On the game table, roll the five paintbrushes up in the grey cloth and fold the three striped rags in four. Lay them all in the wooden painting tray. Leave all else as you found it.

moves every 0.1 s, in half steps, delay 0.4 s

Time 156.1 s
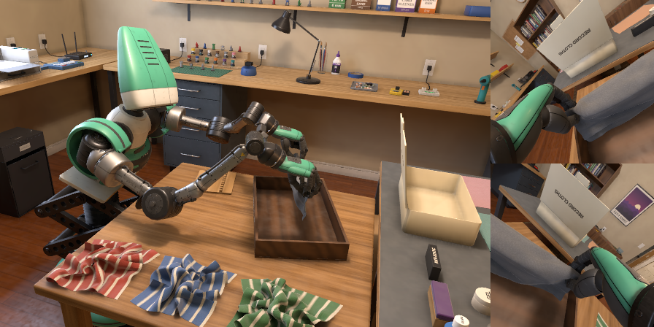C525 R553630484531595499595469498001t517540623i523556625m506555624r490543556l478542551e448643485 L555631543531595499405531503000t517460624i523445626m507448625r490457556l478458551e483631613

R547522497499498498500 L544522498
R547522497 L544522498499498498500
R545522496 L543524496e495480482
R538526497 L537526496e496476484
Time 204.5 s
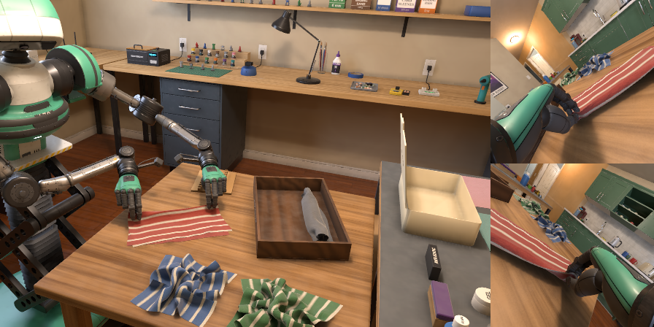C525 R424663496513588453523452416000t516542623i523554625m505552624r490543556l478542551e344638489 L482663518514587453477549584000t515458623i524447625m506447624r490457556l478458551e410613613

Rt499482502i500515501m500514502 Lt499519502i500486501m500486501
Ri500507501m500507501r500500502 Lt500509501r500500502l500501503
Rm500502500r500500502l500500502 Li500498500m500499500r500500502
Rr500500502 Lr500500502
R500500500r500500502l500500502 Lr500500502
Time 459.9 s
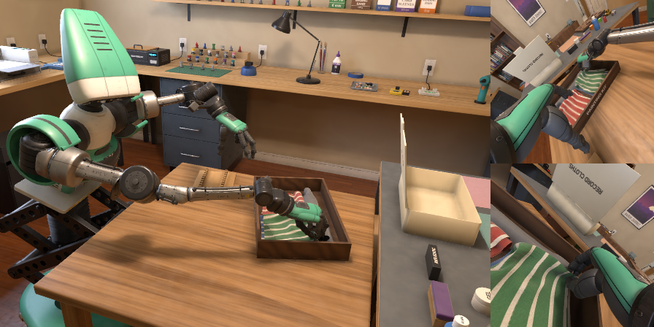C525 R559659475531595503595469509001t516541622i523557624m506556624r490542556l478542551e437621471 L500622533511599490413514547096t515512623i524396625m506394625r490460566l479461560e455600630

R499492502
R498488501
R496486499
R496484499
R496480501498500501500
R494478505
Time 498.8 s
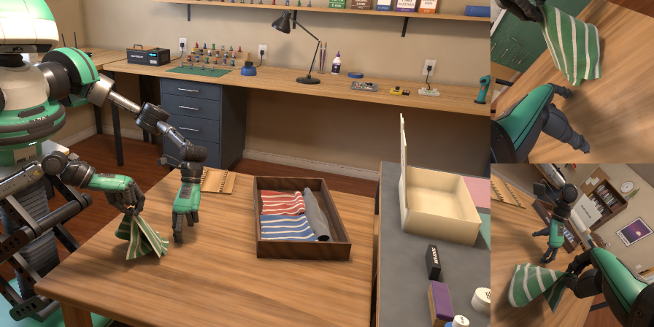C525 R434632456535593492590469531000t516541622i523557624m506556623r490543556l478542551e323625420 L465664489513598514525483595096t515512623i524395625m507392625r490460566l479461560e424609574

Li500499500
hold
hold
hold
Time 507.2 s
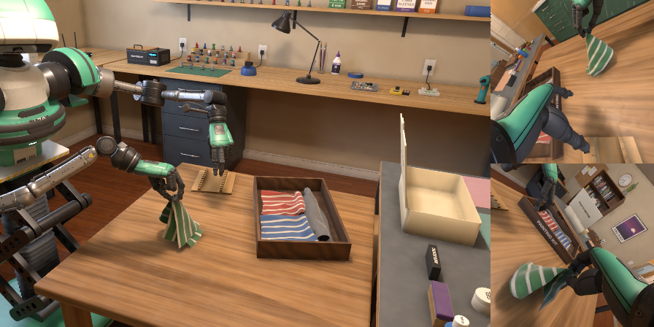C525 R457633472535592485592469524002t518545622i521567625m506555624r490543556l478542551e351621430 L483634538498600507474493596096t515512623i524397625m506394625r490460566l479461560e417595611

R469530478506492493500
R467532476508494494500
R467532478508496494500
R469532478508496494500
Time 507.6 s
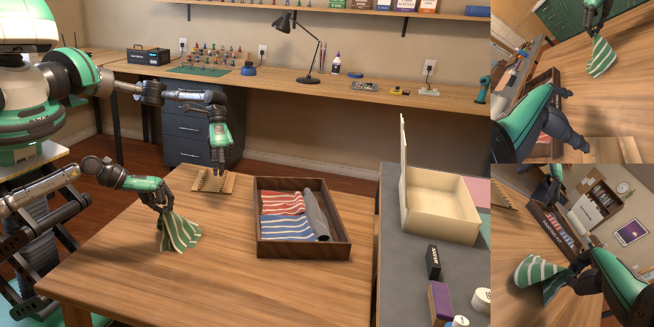C525 R450640468540591492589464528002t518545622i521567625m506555624r490543556l478542551e339623424 L483634538498600507474493596096t515512623i524397625m506394625r490460566l479461560e417595611

R469532478507494496500
R469532476507494496500
R467532478507496496500
R469530478506498493500
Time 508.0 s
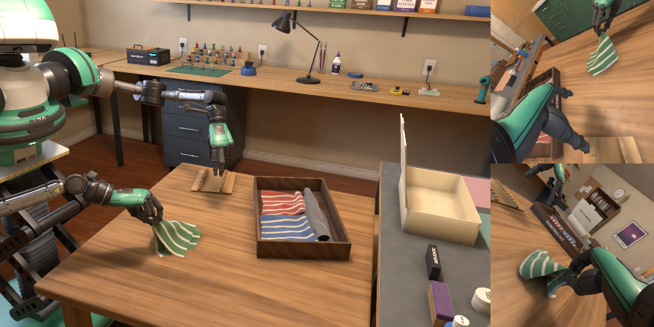C525 R444647463544590499586458530002t518545622i521567625m506555624r490543556l478542551e328623419 L483634538498600507474493596096t515512623i524397625m506394625r490460566l479461560e417595611

R472526481506498495500
R478522483505498497500
R483518487505498497500
R486514490
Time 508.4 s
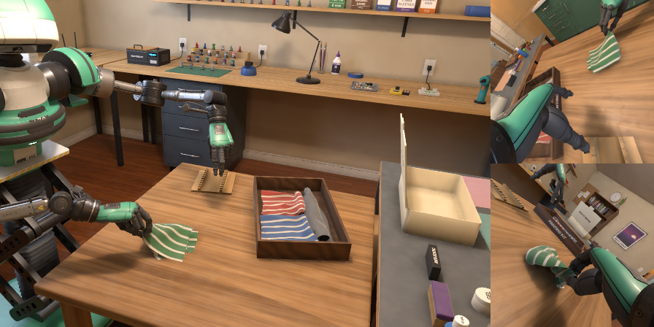C525 R437653459547588505583453531002t518545622i521567625m506555624r490543556l478542551e318621416 L483634538498600507474493596096t515512623i524397625m506394625r490460566l479461560e417595611

hold
hold
hold
R500500500
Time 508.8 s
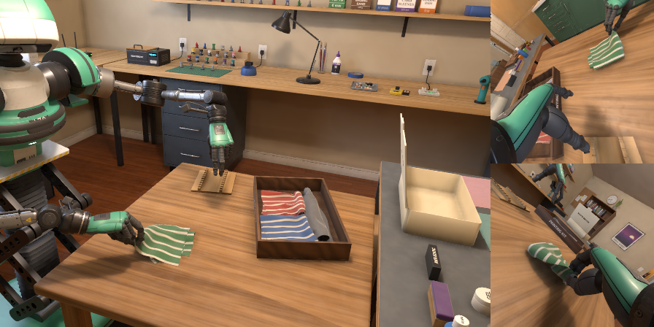C525 R433658456550586509581450530002t518545622i521567625m506555624r490543556l478542551e312619414 L483634538498600507474493596096t515512623i524397625m506394625r490460566l479461560e417595611

L499500496
L496502486501500498500
L491504474501502498500e506498493
L487504465502504499500
L486504456503504497500
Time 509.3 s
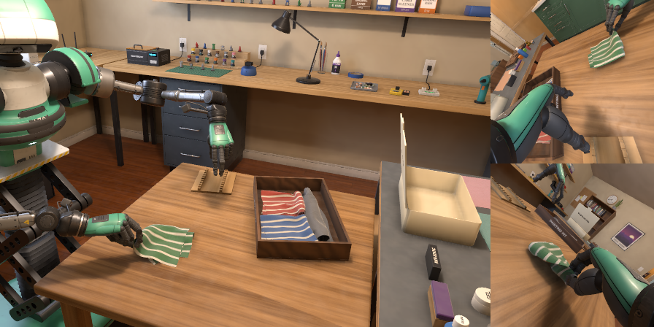C525 R433658455550586509581450530002t518545622i521567625m506555624r490543556l478542551e311618413 L483634538498600507474493596096t515512623i524397625m506394625r490460566l479461560e417595611

L484506447503504497500
L483508443503504497500
L482506441503506497500
L480506440501506496500
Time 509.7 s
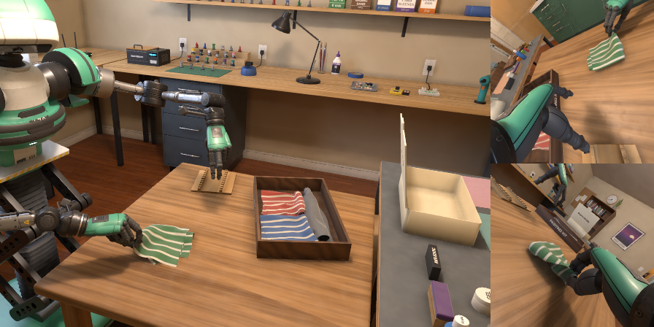C525 R433658455550586509581450530002t518545622i521567625m506555624r490543556l478542551e311618413 L482635532499600508476492597096t515512623i524397625m506394625r490460566l479461560e419595609

L481508438501504496500
L481508438503504497500
L482508441503506497500
L482508441504506495500
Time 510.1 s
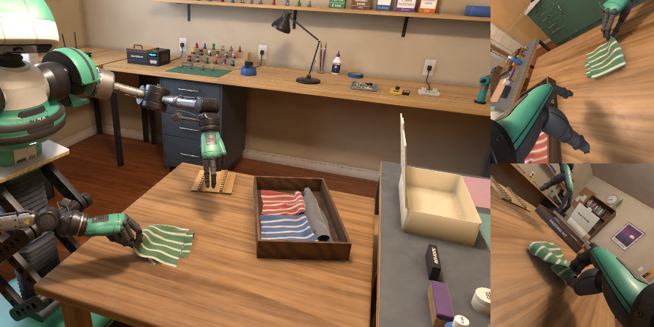C525 R433658455550586509581450530002t518545622i521567625m506555624r490543556l478542551e311618413 L479637522501599510478490597096t515512623i524397625m506394625r490460566l479461560e421598603

L482510441504504495500
L482516441503504497500
L486520442501506496500
L486524442502506494500
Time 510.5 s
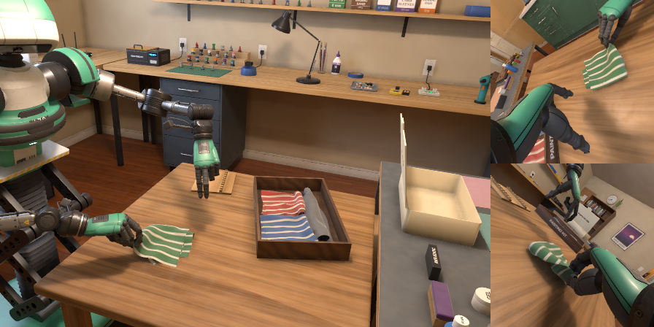C525 R433658455550586509581450530002t518545622i521567625m506555624r490543556l478542551e311618413 L475639507505599512482489598096t515512623i524397625m506394625r490460566l479461560e424600594

L487526444504506495500
L488528447504506495500e503502455
L490526449502506494500
L491526454502504494500
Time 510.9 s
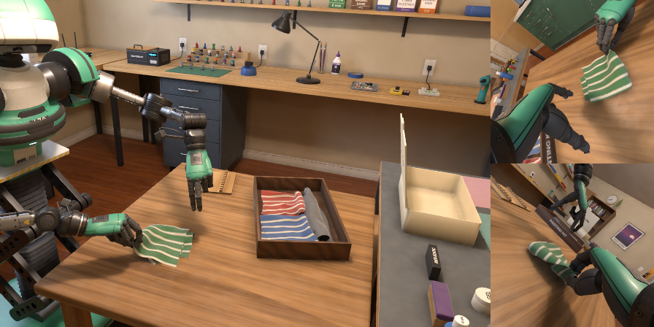C525 R433658455550586509581450530002t518545622i521567625m506555624r490543556l478542551e311618413 L472642495508599514486487598096t515512623i524397625m506394625r490460566l479461560e426602585

L489530459501504496500
L492528469501504496500
L496530478
L498530487
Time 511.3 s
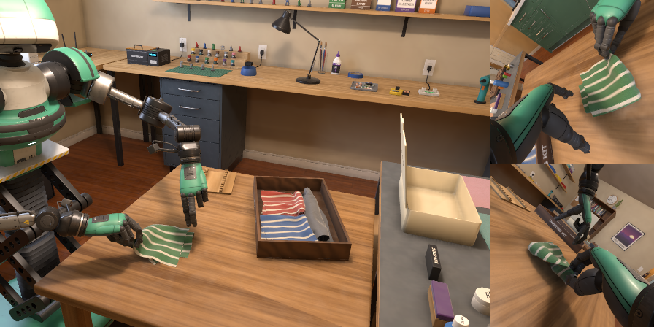C525 R433658455550586509581450530002t518545622i521567625m506555624r490543556l478542551e311618414 L470648484512598516489485598096t515512623i524397625m506394625r490460566l479461560e427603575

L498528493
L498522499
L500518500
L500512500
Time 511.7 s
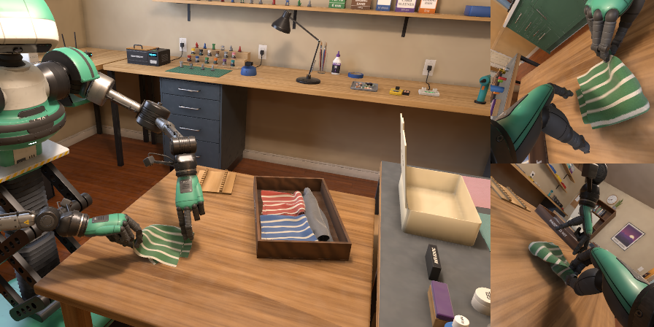C525 R433658455550586509581450530002t518545622i521567625m506555624r490543556l478542551e311618414 L468655477514598517491484598096t515512623i524397625m506394625r490460566l479461560e426605569

hold
hold
hold
L499506498
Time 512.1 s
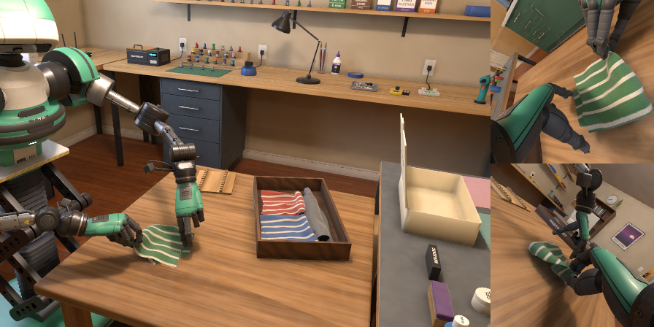C525 R433658455550586509581450530002t518545622i521567625m506555624r490543556l478542551e311618414 L468659477514598517491484598096t515512623i524397625m506394625r490460566l479461560e425607567

L499512498
L499516498
L501516498
L501516498
L500514500
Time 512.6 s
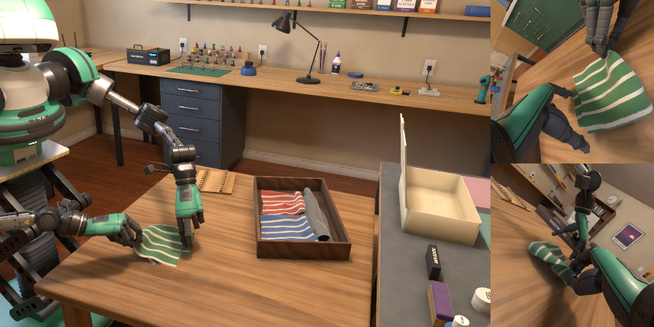C525 R433658455550586509581450530002t518545622i521567625m506555624r490543556l478542551e311618414 L468661477514598517491484598096t515512623i524397625m506394625r490460566l479461560e425607567

L500510500
L500508500
Li500496499
Li500495498
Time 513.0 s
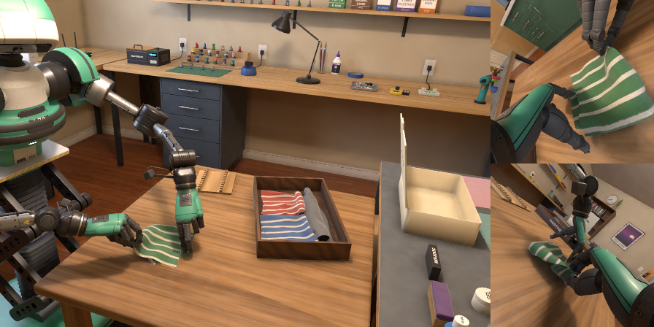C525 R433658455550586509581450530002t518545622i521567625m506555624r490543556l478542551e311618414 L468664476514598517491484598096t515512623i524397625m506394625r490460566l479461560e424608566

hold
Li501497499
hold
hold
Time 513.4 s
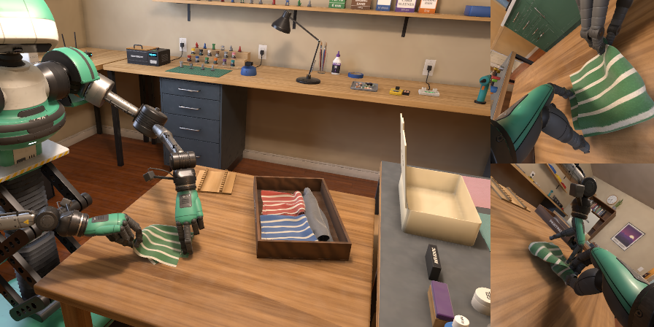C525 R432658455550586509581450530002t518545622i521567625m506555624r490543556l478542551e311618414 L468665476514598516491485598096t515512623i523396625m506394625r490460566l479461560e423609566

hold
R502490499499502502500 Li501500500
R504480499497504503500 Li501501500
R506470502494506505500
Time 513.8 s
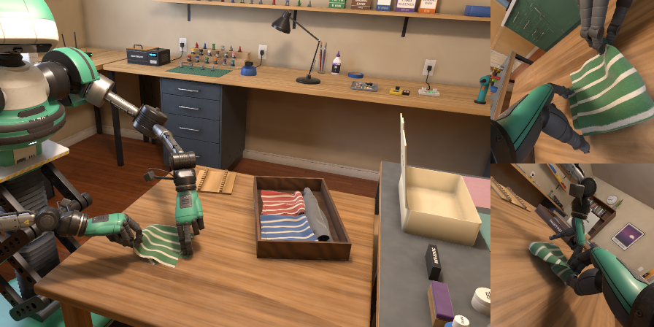C525 R433658455550586509581450530002t518545622i521567625m506555624r490543556l478542551e311618414 L468665476514598516491485598096t515512623i524392624m506394625r490460566l479461560e423609566

R506468502494506507500
R506468502494506507500 Li501502501
R506468502494506507500
R506468502494506507500
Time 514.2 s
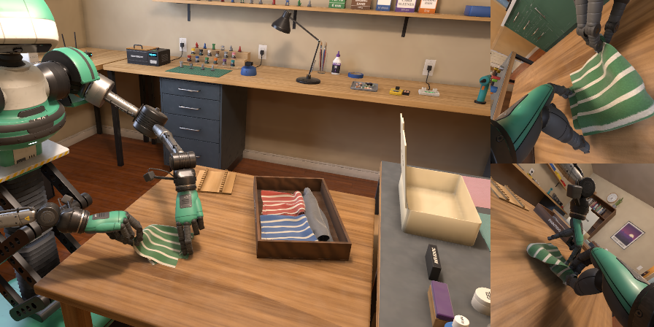C525 R433656455549587507583452529002t518545622i521567625m506555624r490543556l478542551e312618414 L468665476514598516491485598096t515512623i524392623m506394625r490460566l479461560e423609566

R506466502494506507500 Li500503501
R506468502494506507500
R506466500494506507500
R506468500494508507500
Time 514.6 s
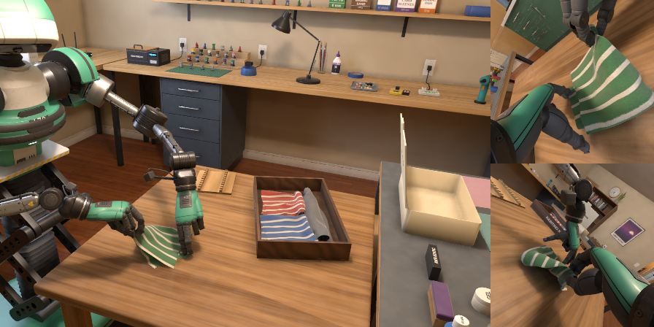C525 R434649455545590501586457527002t518545622i521567625m506555624r490543556l478542551e314619414 L468665476514598516491485598096t515512623i524393624m506394625r490460566l479461560e423609566

R506466502494508505500 Li500503501
R504466501494506505500
R504468499496506507500
R506468502496508507500
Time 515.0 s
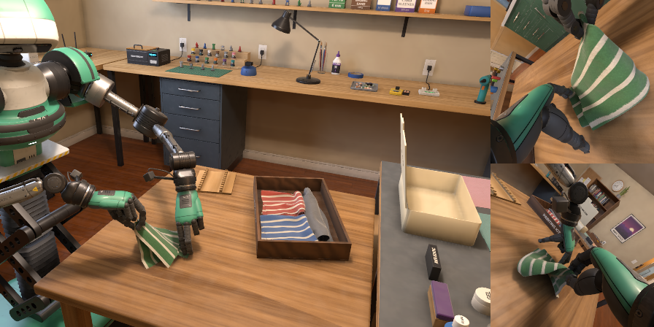C525 R435643455540591495589462525002t518545622i521567625m506555625r490543556l478542551e318619414 L468665476514598516491485598096t515512623i524394624m506394625r490460566l479461560e423609566

R506468502494508505500 Li500503501
R504472501494506505500 Li500504501
R502478501497504503500 Li500505501
Li500505501
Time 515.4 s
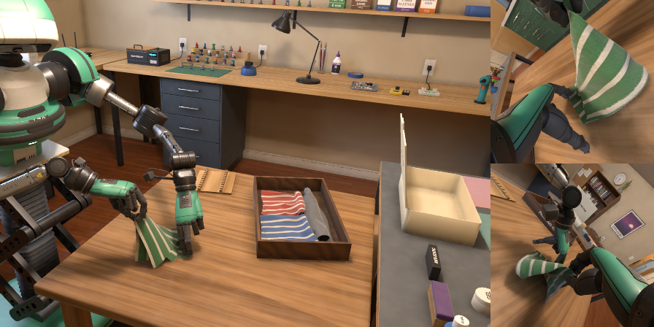C525 R436636455536593490592467521000t518546622i521567625m506555625r490543556l478542551e323618414 L468665476514598516491485598096t515512623i524394624m506394625r490460566l479461560e423609566

Li500505501
Li500505501
Li500506502
Li500507502
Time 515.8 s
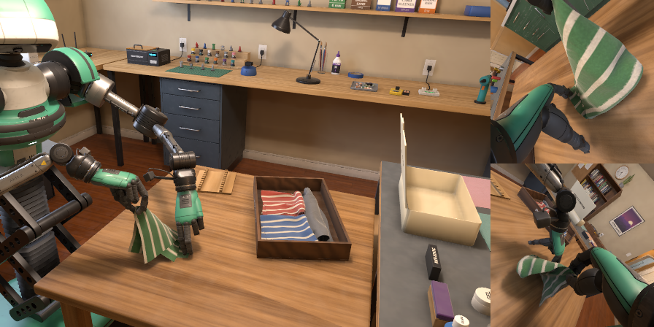C525 R436631455533593485594470518000t518546622i521567625m506555625r490543556l478542551e328618415 L468665476514598516491485598096t515512623i524396624m506394625r490460566l479461560e423609566

Li500507502
Li500507502
hold
R502498501 Li500505501
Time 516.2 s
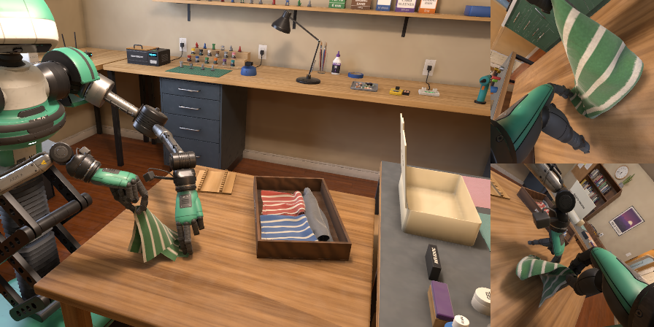C525 R436631455533593485594470518000t518546622i521567625m506555625r490543556l478542551e329618415 L468665476514598516491485598096t515512623i523399625m506394625r490460566l479461560e423609566

hold
Li500503500
R500500500 Li500502500
hold
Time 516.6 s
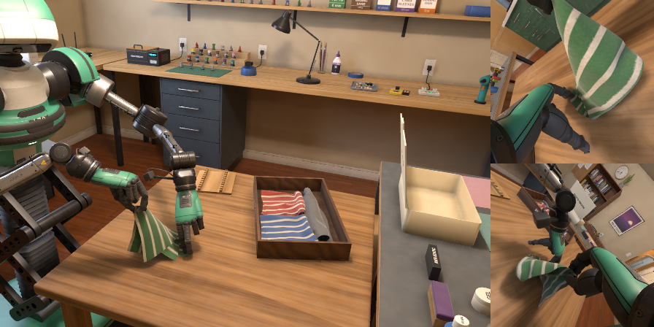C525 R436631455533593485594470518000t518546622i521567625m506555625r490543556l478542551e329618415 L468665476514598516491485599096t515512623i523403627m506394625r490460566l479461560e423609566

hold
Rt498501499m500498499r500499502l501499502
Rt497491503i502497501m500501501r500497510l501497509
Li500503501
Ri502495500
Ri501493499
Ri500493500
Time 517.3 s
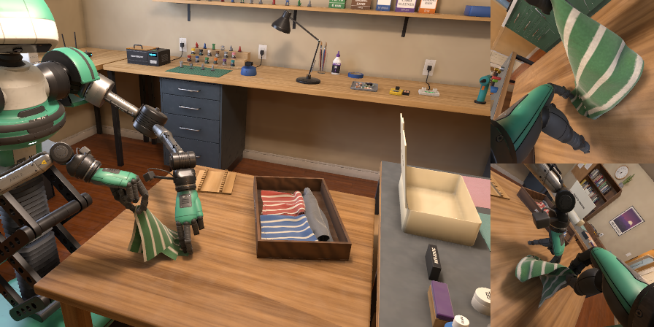C525 R437631455533593485594470518001t518546622i521567625m506555625r490543556l478541551e329618415 L468665476514598516491485599096t515512623i523403626m506394625r490460566l479461560e423609566

Ri500494500 Li501502500
Ri500494500
Ri500493500 Li501501500
Ri500494500
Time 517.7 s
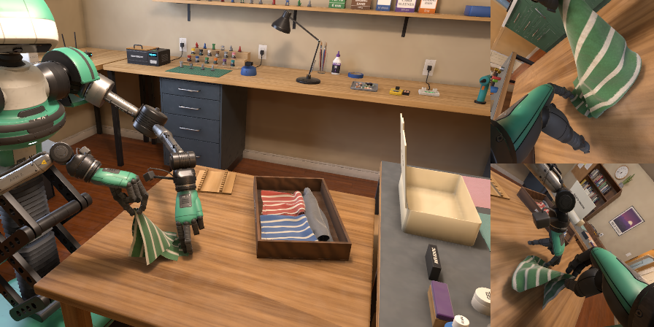C525 R436631455533593485594470518007t515537625i524562626m506556625r490540566l479539560e329618415 L468665476514598516491485599096t515512623i523403627m506394625r490460566l479461560e423609566

Ri500493499 Li500502501
Rt500507498i499496498m500497499
Rt501513496i498494498m500494498r500500498l501501498
Rt502519494i497493497m499492497r500500497
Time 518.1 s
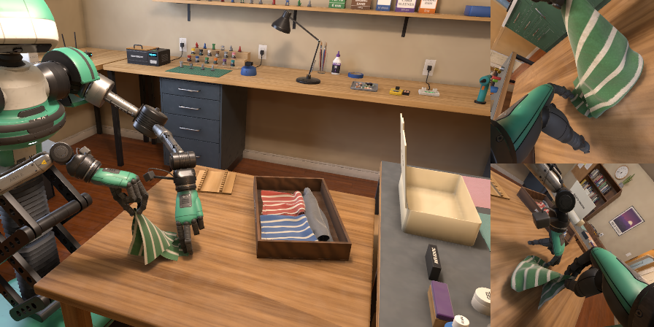C525 R437631455533593485594470518004t515537625i524554626m506556626r490540566l479539560e329618415 L468665476514598516491485599096t515512623i523403626m506394625r490460566l479461560e423609566

Rm499493497l501500497 Li500501500
R502496501499502502500t502517494i497490496r500500497l501500497 Li500500499
R502486499498504501500t502517494m500494497r500500497 Li500499499
R504478499498504501500l500500498
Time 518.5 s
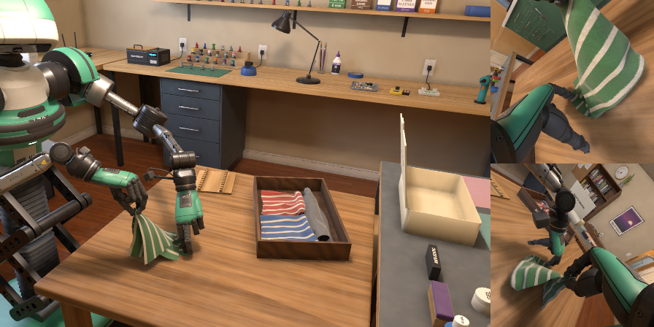C525 R436631455533593485594470518000t515538625i524552626m506554625r490540565l479539559e329618415 L468665476514598516491485599096t515512623i523403627m506394625r490460566l479461560e423609566

R506474500498506501500r500500497l500500498e523490498 Li500501501
R506470500496508501500l500500498 Li500502501
R506470500495508503500r500501497l500501498
R506470500497506503500l500501498 Li501501500
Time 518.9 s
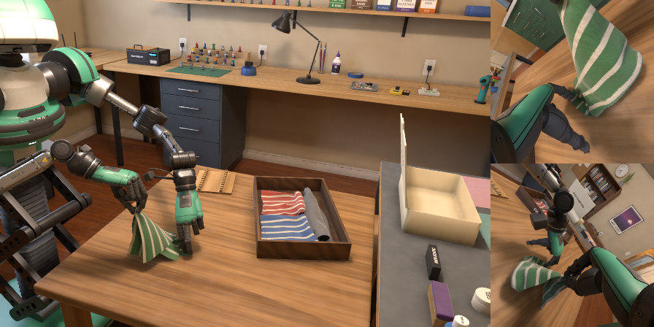C525 R437629455532593484594471517000t515539624i524552626m506553625r490540561l479539555e330618415 L468665476514598516491485599096t515512623i523403626m506394625r490460566l479461560e423609566

R506470500498506501500r500501498 Li501500500
R506470500496508501500r500501498l500501499
R506470502496508501500l500501499
R508472500498508501500r500501499l500501499
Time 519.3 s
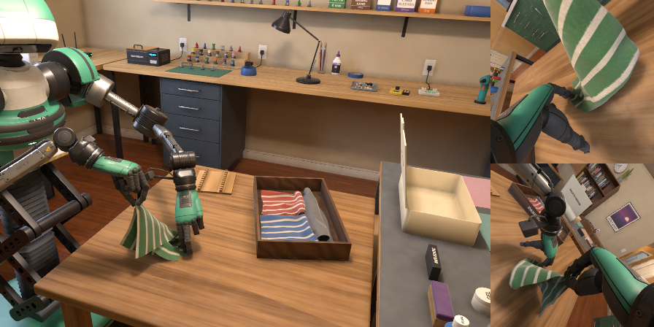C525 R438624455530593480595472513000t515539624i524552626m506553625r490540559l479540553e335616415 L468665476514598516491485599096t515512623i523403627m506394625r490460566l479461560e424609566

R508472500498506501500r500502499
R506470500496506501500
R505470504496506501500 Li500499500
R508470502498508501500
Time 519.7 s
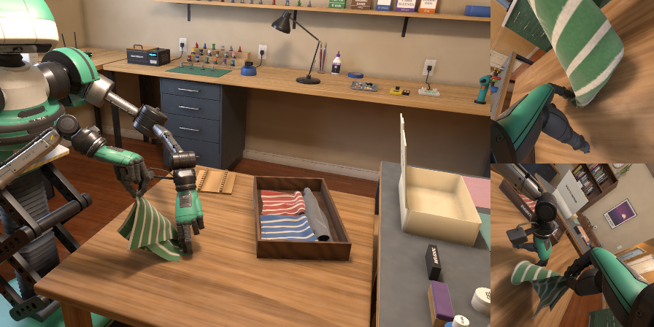C525 R439617455528593476596473509000t515539624i524552626m506553625r490542556l478541551e341614417 L468665476514598516491485599096t515512623i523403626m506394625r490460566l479461560e424609566

R508470502498508501500
R508470502498506501500
R506470502498506501500 Li501498499
R506474502498506501500
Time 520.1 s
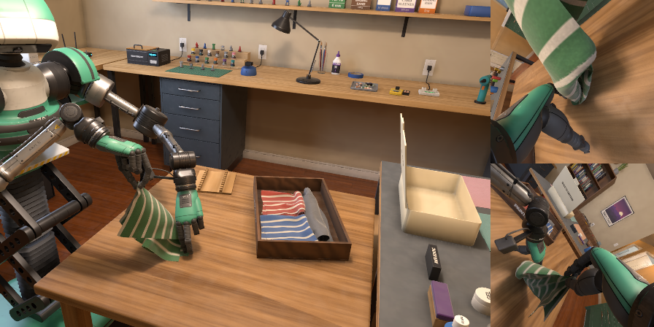C525 R440611455526593473596474505000t515539624i524552626m506553625r490543556l478542551e346612418 L468665476514598516491485599096t515512623i523403627m506394625r490460566l479461560e424609566

R506478502498504501500 Li501497499
R504486501498504501500
R502492499498502499500 Li500499500
hold
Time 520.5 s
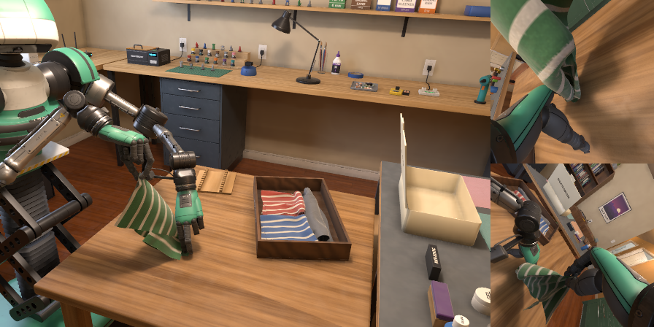C525 R441604455524592470597475500000t515539624i524552626m506553625r490543555l478542551e352609420 L468665476514598516491485599096t515512623i523402626m506394625r490460566l479461560e424609566

hold
hold
hold
Li501500500
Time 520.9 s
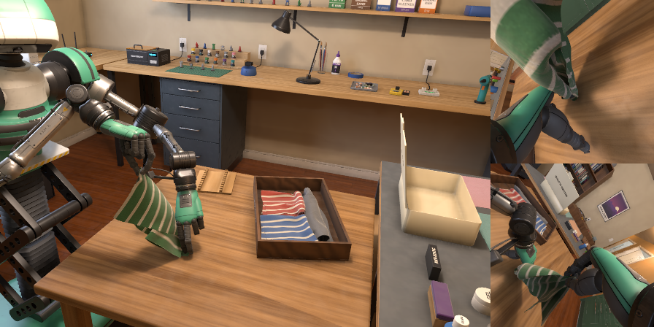C525 R442602455523592468597475498000t515539624i524552626m506553625r490543555l478542551e355608421 L468665476514598516491485598096t515512623i523401626m506394625r490460566l479461560e424609566

Li500501500
R500500500
hold
hold
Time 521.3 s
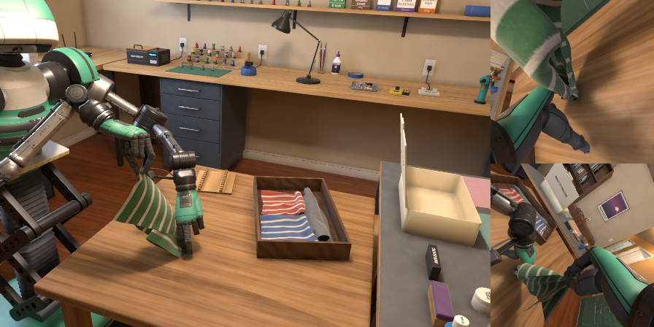C525 R442602455523592468597475499000t515539624i524552626m506553625r490543555l478542551e355608421 L468665476514598516491485598096t515512623i523401626m506394625r490460566l479461560e424609566

Li500502500
L503502503i500502501
L508498502i500503501
R500496500 L513492504
R500492500 L517486505
